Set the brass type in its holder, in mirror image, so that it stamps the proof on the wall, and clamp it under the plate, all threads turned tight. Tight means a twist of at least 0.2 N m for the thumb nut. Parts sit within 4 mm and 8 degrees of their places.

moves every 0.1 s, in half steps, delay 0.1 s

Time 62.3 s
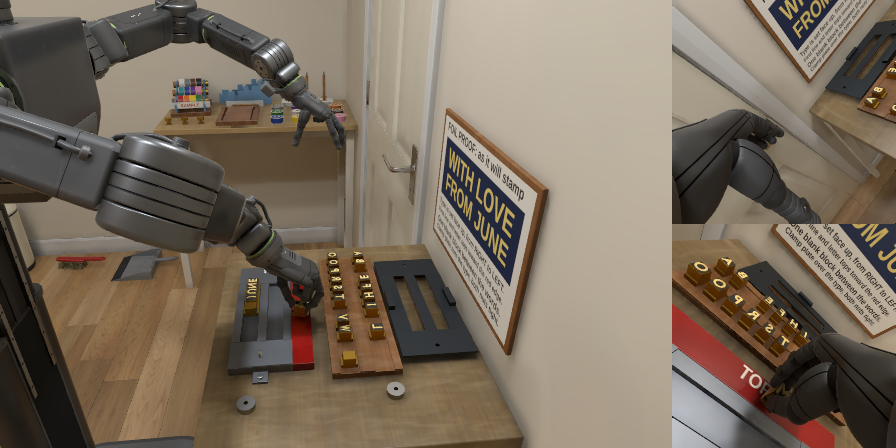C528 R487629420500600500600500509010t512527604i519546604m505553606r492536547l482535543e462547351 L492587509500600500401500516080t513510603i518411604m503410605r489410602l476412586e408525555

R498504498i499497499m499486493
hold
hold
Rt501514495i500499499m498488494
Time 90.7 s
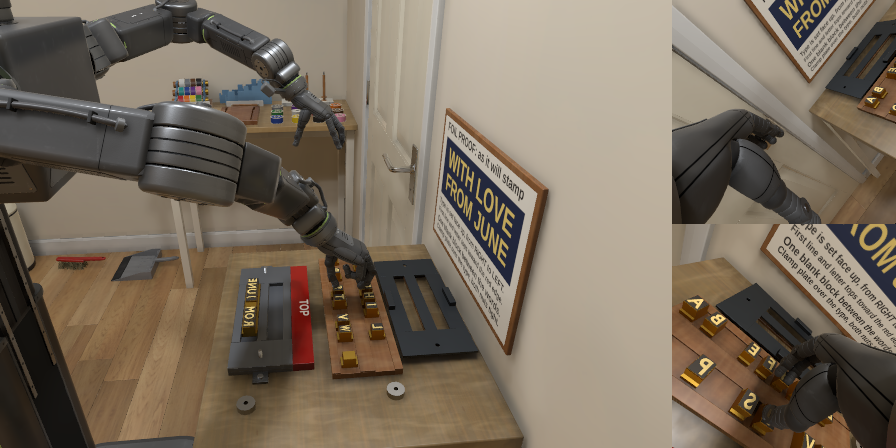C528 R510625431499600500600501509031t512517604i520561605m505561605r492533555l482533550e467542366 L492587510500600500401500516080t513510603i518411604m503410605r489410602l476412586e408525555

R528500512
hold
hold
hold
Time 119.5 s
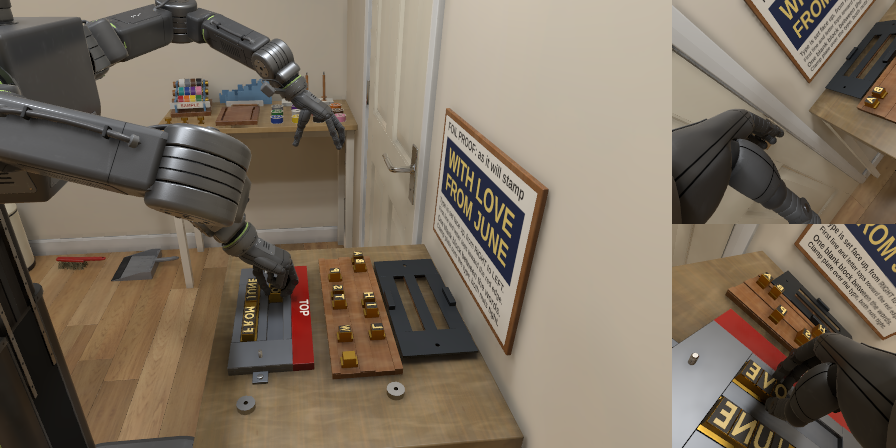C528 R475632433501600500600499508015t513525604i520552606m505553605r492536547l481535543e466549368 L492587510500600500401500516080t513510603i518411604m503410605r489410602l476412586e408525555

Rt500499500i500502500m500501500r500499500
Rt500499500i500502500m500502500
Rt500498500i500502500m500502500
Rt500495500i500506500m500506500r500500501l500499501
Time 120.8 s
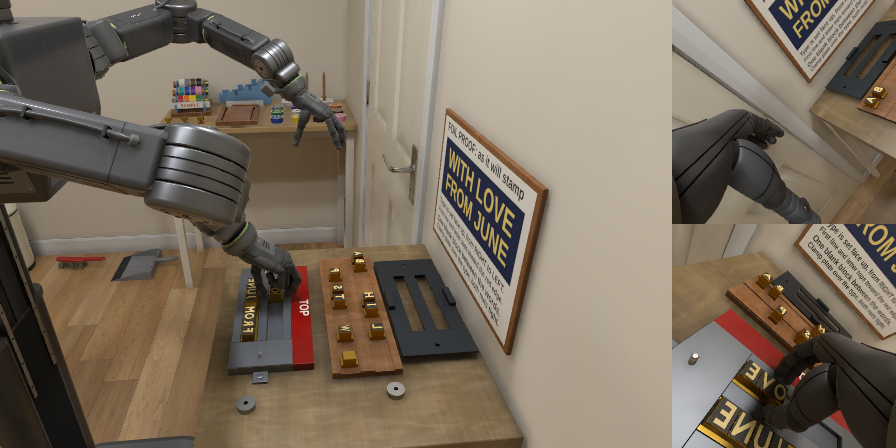C528 R475632433501600500600499508032t513517604i520562606m505561605r492534554l482533549e466549368 L492587510500600500401500516080t513510603i518411604m503410605r489410602l476412586e408525555

R502466496l500500501e504470494
R518464488
R538470474
R564480458
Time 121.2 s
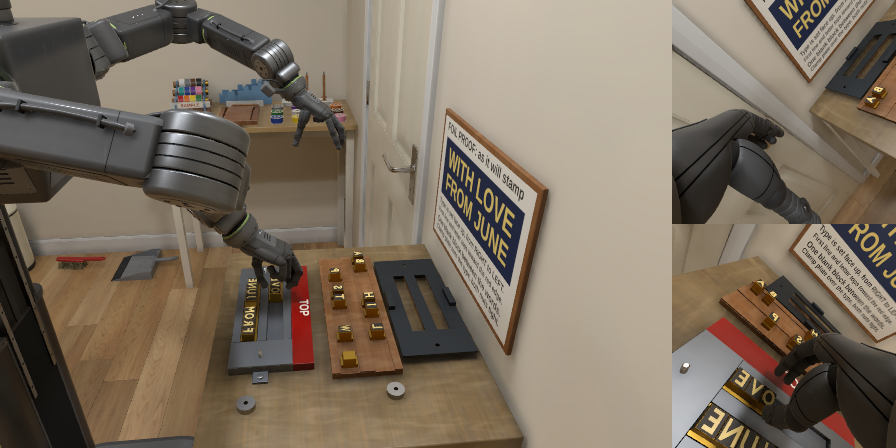C528 R476627432501600500600499508032t513517604i520562606m505561605r492534556l482533550e466545367 L492587510500600500401500516080t513510603i518411604m503410605r489410602l476412586e408525555

R588488442500500500500e490468446
R600494434
R606496432e484488444
R608498430e482504446
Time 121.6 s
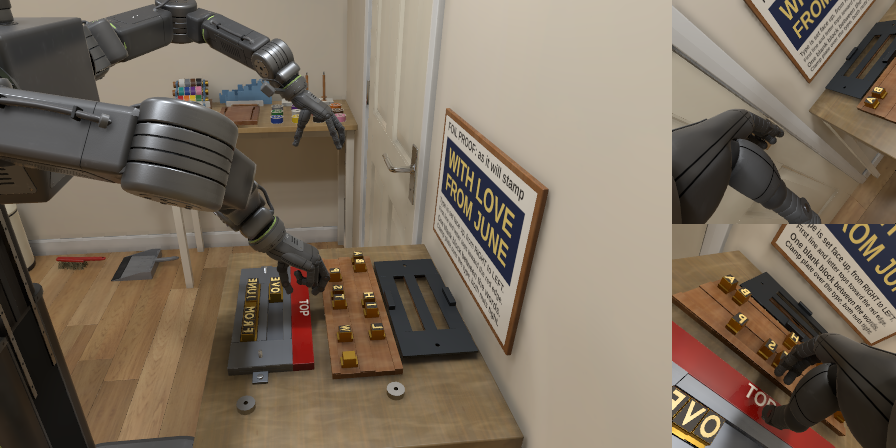C528 R490625424500600500600500508032t513517604i520562606m505561605r492534556l482533550e465540359 L492587509500600500401500516080t513510603i518411604m503410605r489410602l476412586e408525555

R608498430
R610498428500498500500
R606498430
R594500440
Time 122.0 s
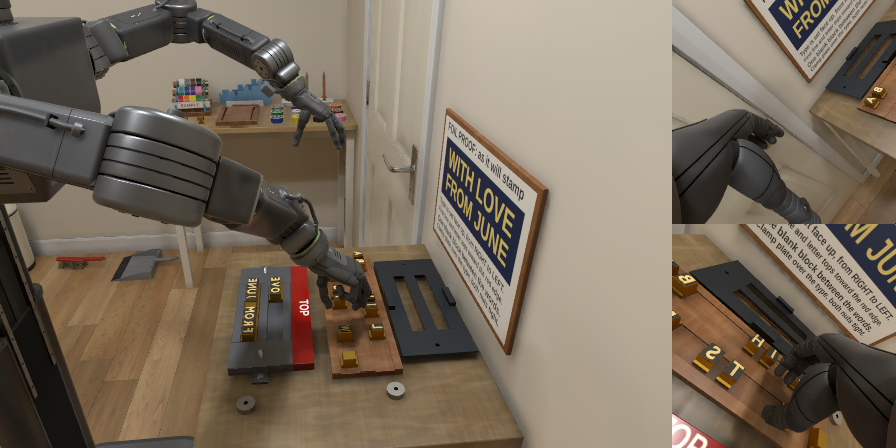C528 R505625414500600500600500508032t513517604i520562606m505561605r492534556l482533550e463540351 L492587509500600500401500516080t513510603i518411604m503410605r489410602l476412586e408525555

R576500452e500498500
R548500468e502498504
Re502500504
hold
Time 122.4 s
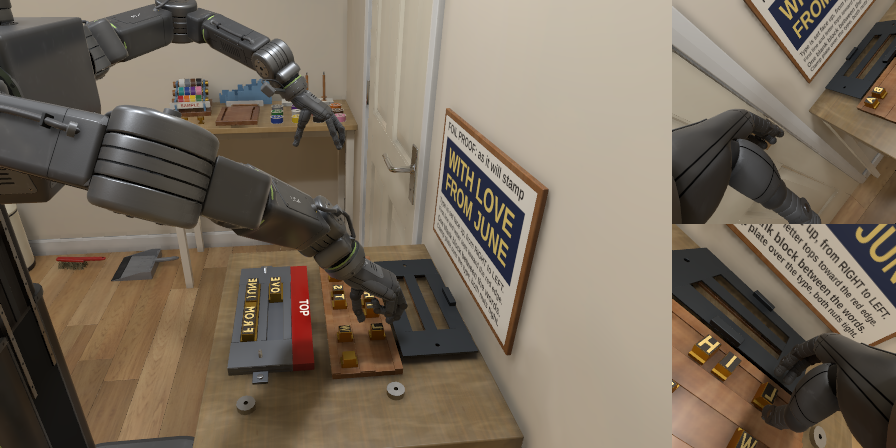C528 R519626406500600500600500509032t513517604i520562606m505561605r492534556l482533550e462540350 L492587509500600500401500516080t513510603i518411604m503410605r489410602l476412586e408525555

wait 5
R498500500
hold
hold
hold
R496516502t500505500i500494500m500495500
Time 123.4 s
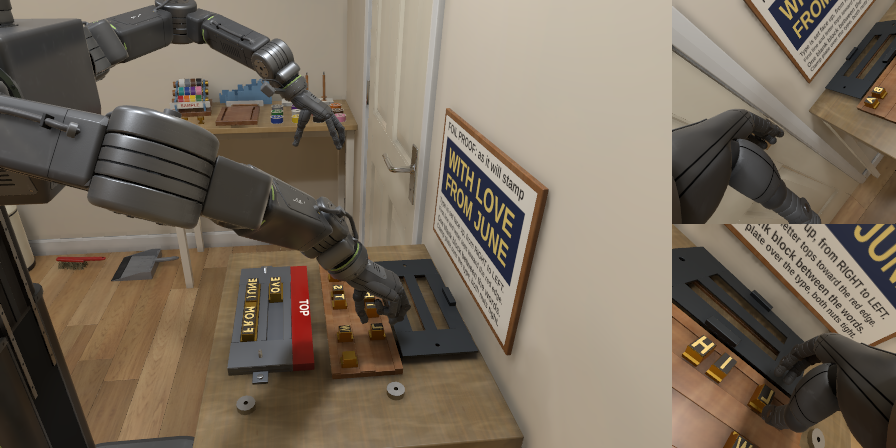C528 R520626405500600500600500509032t513517604i520562606m505561605r492534556l482533550e462540350 L492587509500600500401500516080t513510603i518411604m503410605r489410602l476412586e408526555

R496532504502498500500
R496534502t500505500i500494500m500495500
R498526500t500504500i499494500m500495500
R498514500500498500500t500504500i500494500m500495500
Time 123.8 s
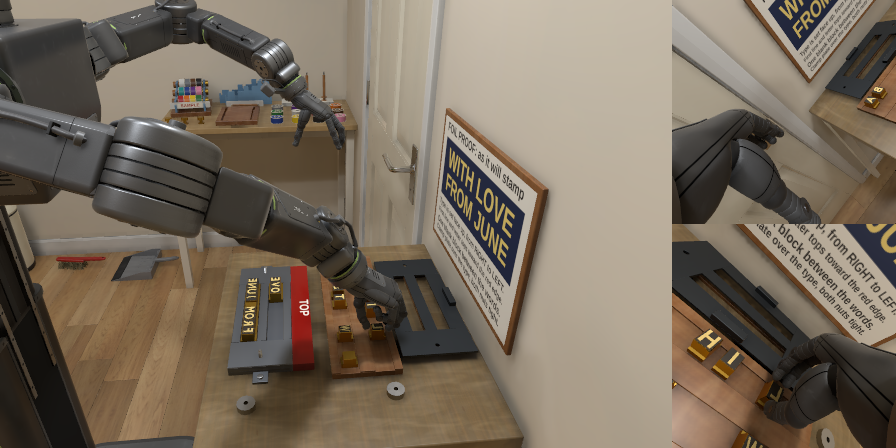C528 R520630406500600500600500510021t513522604i520556606m505556605r492534556l482533550e462543351 L492587509500600500401500516080t513510603i518411604m503410605r489410602l476412586e408526555

Rt500504500i500494500m500495500
Rt500501500i500498500m500499500
Rt501509497i499495498m500497498r500500499
Rt502517494i498492496m500493496r500500497l501500498
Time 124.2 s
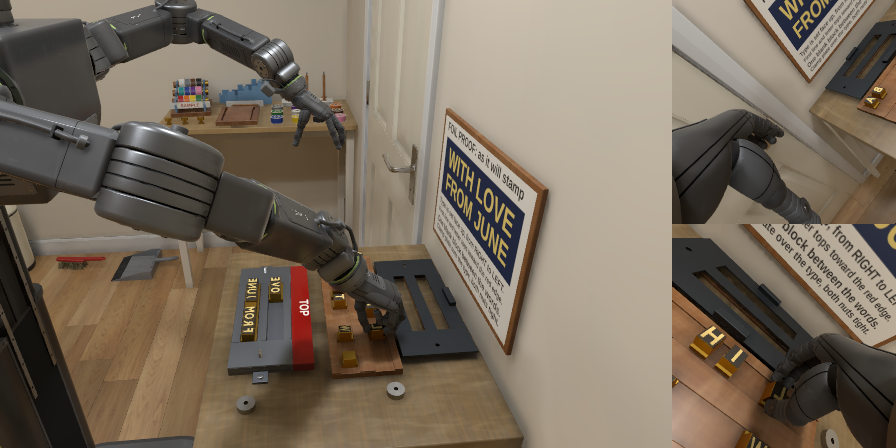C528 R520631406500600500599500510017t512523605i520552606m505553606r492534556l482533550e462544351 L492587509500600500401500516080t513510603i518411604m503410605r489410602l476412586e408526555

Rt502521493i498489496m500491496
Rt502520493
R498498498r500500498l500500498
R498492498r500500498
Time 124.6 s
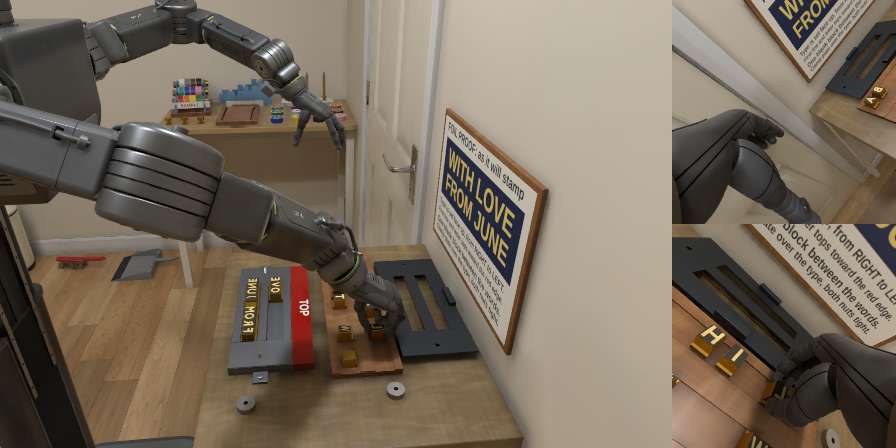C528 R520631406500600500599500510015t513525604i520552605m505553605r492534553l482533548e462544351 L492587509500600500401500516080t513510603i518411604m503410605r489410602l476412586e408526555

R498484498m499491496r500500498l500500498
R498470498e502480500
R494458500i498489496r500500498l500501498e500468496
R474456510
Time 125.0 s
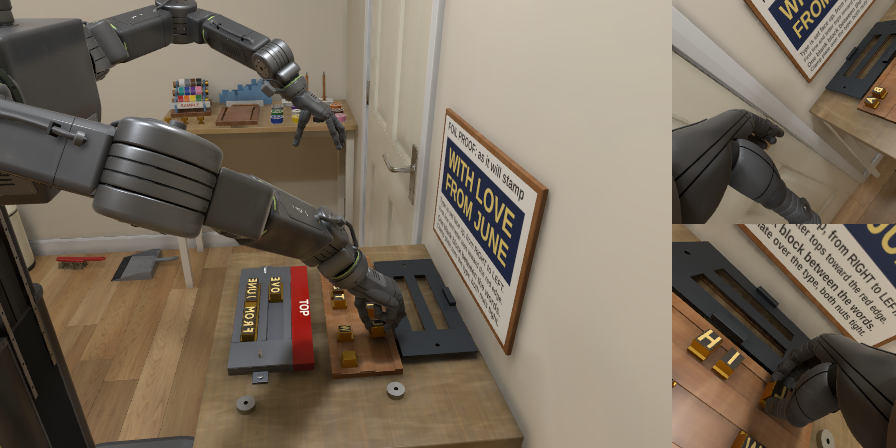C528 R520629406500600500599500510015t513525604i520552606m505553605r492534551l482533546e462543351 L492587509500600500401500516080t513510603i518411604m503410605r489410602l476412586e408526555

R448460522
R414474538r500501498l500501498
R390486552e502498504
R372494560e506504514
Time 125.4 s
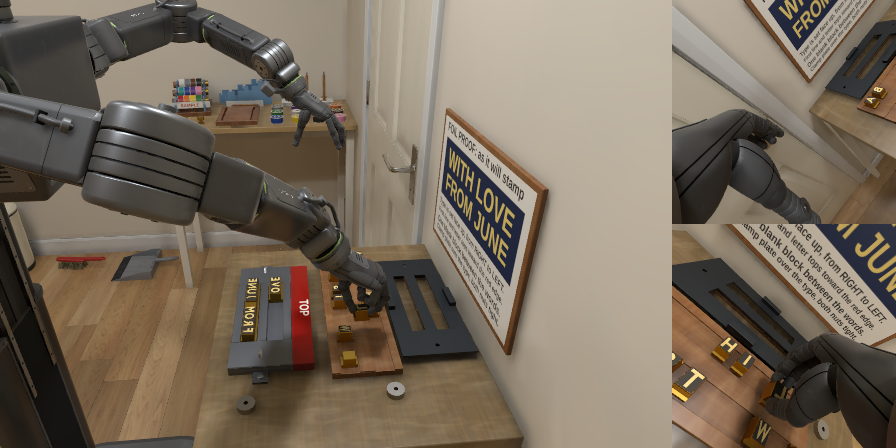C528 R512623410500600500599500510015t513525604i520552605m505553605r492534549l482535544e462538349 L492587509500600500401500516080t513510603i518411604m503410605r489410602l476412586e408525555

R366496564
R362498564r499501499
R364500562e514526546
R378510556500502500500e516528550
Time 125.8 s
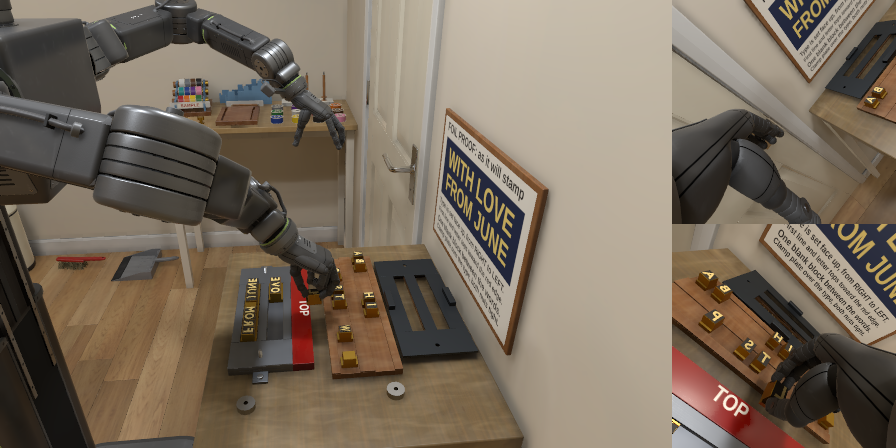C528 R491623420500600500599500510015t513525604i520552605m505553605r492535547l482535543e463540351 L492587509500600500401500516080t513510603i518411604m503410605r489410602l476412586e408526555

R402518544
R436518528
R466510514
hold
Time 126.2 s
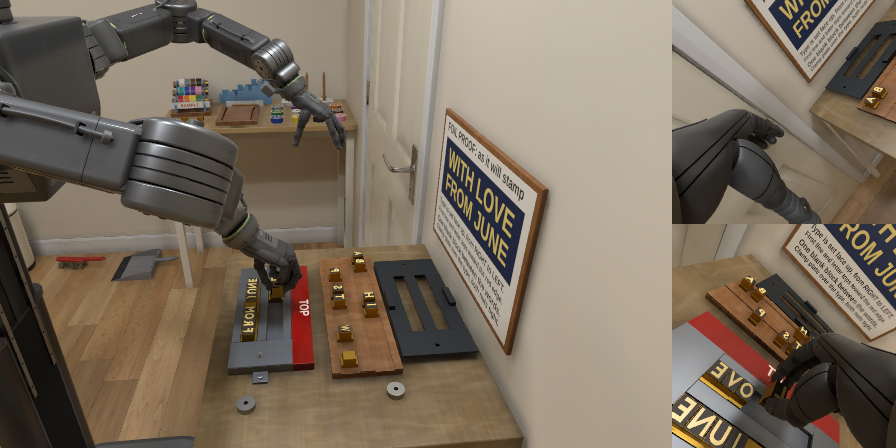C528 R476625427501600500600499509015t513525604i520552605m505553605r491535547l482535543e465545359 L492587510500600500401500516080t513510603i518411604m503410605r489410602l476412586e408525555

hold
hold
hold
R498510498502504500500
R498520500504506500500
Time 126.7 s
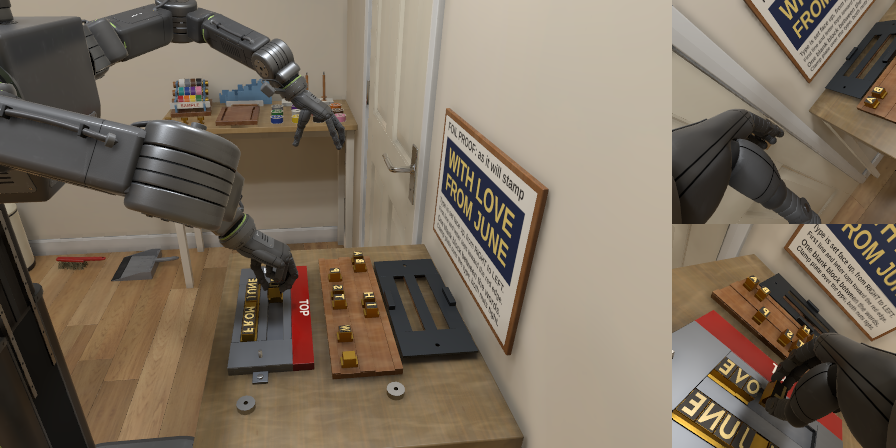C528 R475625428500600500600500509015t513525604i520552605m505553605r491535547l482535543e465546360 L492587509500600500401500516080t513510603i518411604m503410605r489410602l476412586e408525555

R498528500504506500500
R498528500
R498524500
R496520500
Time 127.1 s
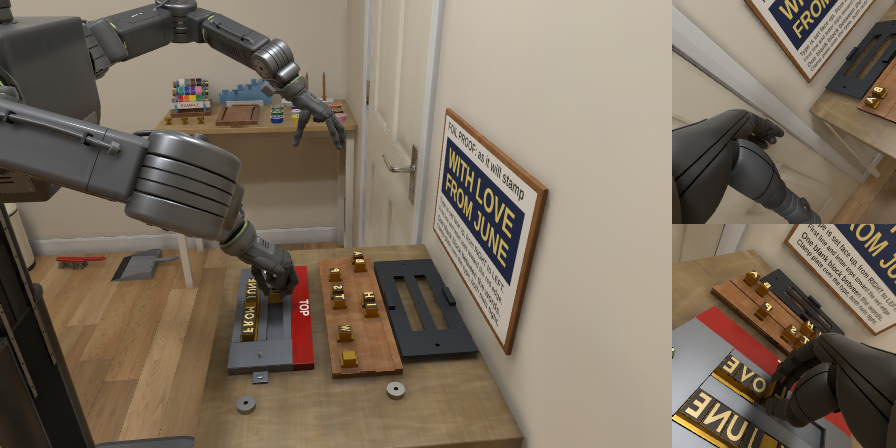C528 R475629428500600501600500506015t513525604i520552605m505553605r491535547l482535543e464549360 L492587510500600500401500516080t513510603i518411604m503410605r489410602l476412586e408525555

R498512500
R498508502
hold
hold
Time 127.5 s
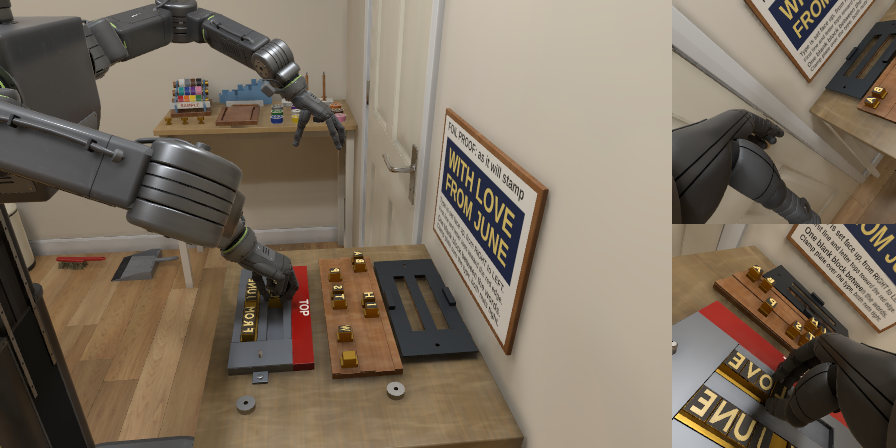C528 R475632428500600502600500506015t513525604i520552605m505553605r491535547l482535543e464551361 L492587509500600500401500516080t513510603i518411604m503410605r489410602l476412586e408525555

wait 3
Rt502512497i499493498m500495498
Rt500502500i500499500m500499500
Rt500499500i500501500m500501500
Rt500499500i500502500m500502500
Rt500498500i500502500m500502500
Rt500498500i500503500m500503500
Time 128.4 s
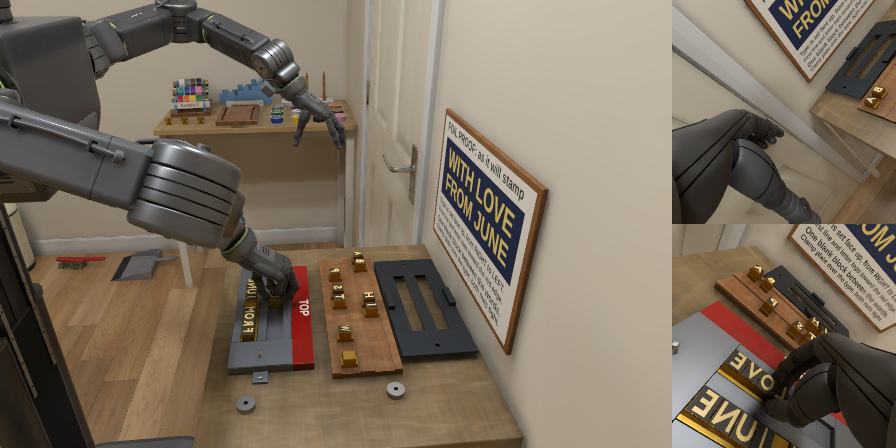C528 R475632428500600502600500506019t512523604i520554606m505555605r491535547l482535543e464551361 L492587509500600500401500516080t513510603i518411604m503410605r489410602l476412586e408525555

Rt500493500i500508500m500506500r500500501l500499502
Rt501495500r500499503l500499503
Rm500504500l500498505
Rr500499505l500500503
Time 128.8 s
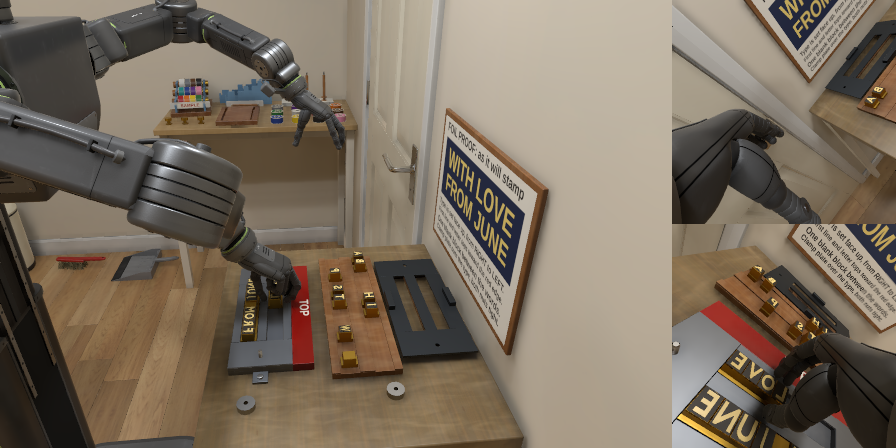C528 R475632429500600502600500506031t512517604i520561606m505560605r491535549l481534545e464551361 L492587510500600500401500516080t513510603i518411604m503410605r489410602l476412586e408525555

Rl500500503
Rr500500504
R498496498r500499502
R498490498r500500502l501500501
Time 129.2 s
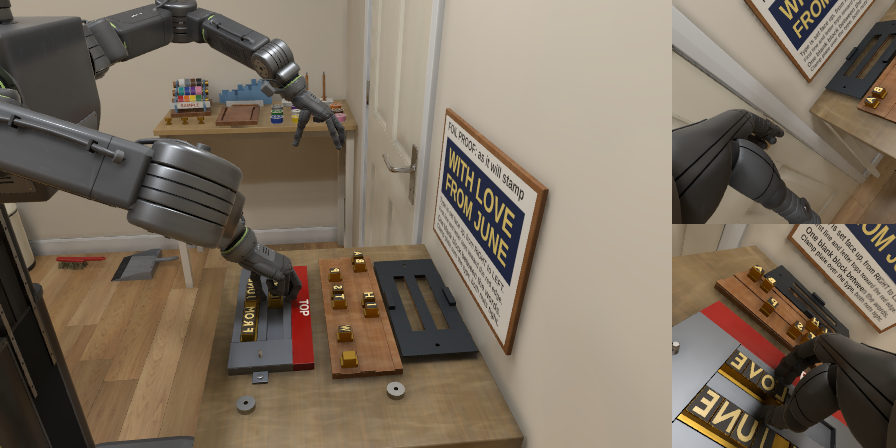C528 R475632428500600502600500506032t513517604i520562606m505561605r491534554l481534548e464551361 L492587510500600500401500516080t513510603i518411604m503410605r489410602l476412586e408525555

R498482498
R498472498e504478498
R504466490l500499501
R520466472
